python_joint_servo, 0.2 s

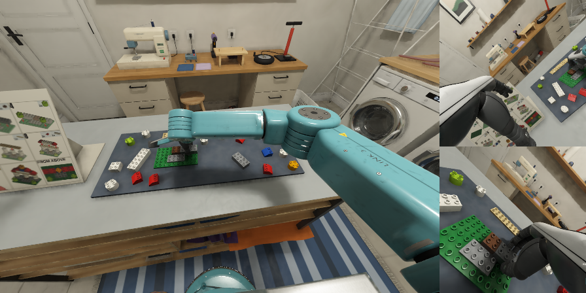R joints 90 2 -91 82 43 -81 83, 559 64 897, 2 0 -100, 100 2 2, 29, tips 15 26 124, 23 70 125, 6 70 125. L joints 31 112 18 110 111 -84 25, 383 406 1234, 0 0 -100, -100 0 0, 96, tips 15 12 123, 21 -106 124, 4 -106 125. Torso joints 262. Base. Head -7 47. Camera 165 -10 1316, 68 -8 -73, -12 -99 0
right.servo_j([1.567, 0.034, -1.592, 1.431, 0.748, -1.415, 1.453])
right.gripper.move(0.029)
right.move_thumb(0.015, 0.026, 0.124)
right.move_index(0.023, 0.070, 0.125)
right.move_middle(0.006, 0.070, 0.125)
left.servo_j([0.545, 1.961, 0.316, 1.917, 1.936, -1.472, 0.441])
left.gripper.move(0.096)
left.move_thumb(0.015, 0.012, 0.123)
left.move_index(0.021, -0.106, 0.124)
left.move_middle(0.004, -0.106, 0.125)
torso.move(0.262)
base.move(0.000, 0.000, 0.000)
head.move(-0.120, 0.822)

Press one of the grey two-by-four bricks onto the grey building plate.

right.servo_j([1.579, 0.040, -1.580, 1.443, 0.760, -1.429, 1.446])
right.gripper.move(0.032)
right.move_thumb(0.015, 0.024, 0.124)
right.move_index(0.024, 0.071, 0.125)
right.move_middle(0.006, 0.072, 0.125)
left.servo_j([0.547, 1.961, 0.315, 1.918, 1.935, -1.472, 0.442])
head.move(-0.117, 0.822)
